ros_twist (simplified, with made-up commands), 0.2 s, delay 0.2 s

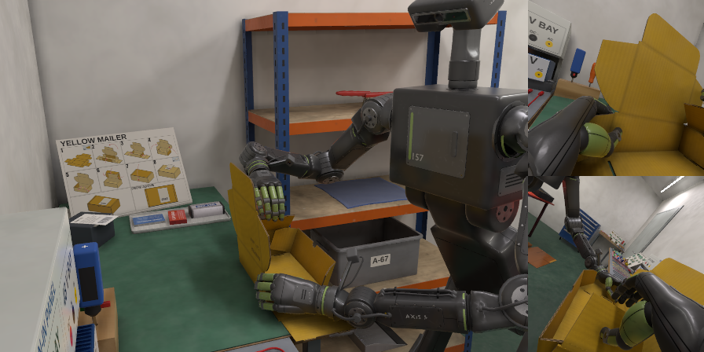R 355 -275 130, 14 44 -89, 26 85 46, 49, tips 16 13 125, 21 77 126, 4 78 125, -13 78 122, -27 80 110. L 473 -128 40, 6 -94 -35, -88 11 -45, 0, tips 18 -52 118, 21 -65 125, 4 -58 124, -12 -55 121, -27 -60 109. Base. Camera 964 691 556, -49 -83 -27, -86 52 -3

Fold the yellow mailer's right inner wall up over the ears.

right_twist: {linear: {x: -0.001, y: 0.001, z: -0.002}, angular: {x: 0.00, y: 0.00, z: 0.00}}
right_gripper: {position: 0.032}
right_thumb: {thumb_x: -0.002, thumb_y: 0.000, thumb_z: -0.004}
right_index: {index_x: 0.000, index_y: 0.000, index_z: 0.000}
right_middle: {middle_x: 0.000, middle_y: -0.005, middle_z: 0.001}
right_ring: {ring_x: 0.000, ring_y: 0.000, ring_z: 0.000}
right_little: {little_x: 0.000, little_y: 0.000, little_z: 0.000}
left_twist: {linear: {x: 0.000, y: 0.000, z: 0.000}, angular: {x: 0.00, y: 0.00, z: 0.00}}
left_gripper: {position: 0.000}
left_thumb: {thumb_x: 0.000, thumb_y: 0.000, thumb_z: 0.000}
left_index: {index_x: 0.000, index_y: 0.000, index_z: 0.000}
left_middle: {middle_x: 0.000, middle_y: 0.000, middle_z: 0.000}
left_ring: {ring_x: 0.000, ring_y: 0.000, ring_z: 0.000}
left_little: {little_x: 0.000, little_y: 0.000, little_z: 0.000}
cmd_vel: {linear: {x: 0.000, y: 0.000}, angular: {z: 0.00}}
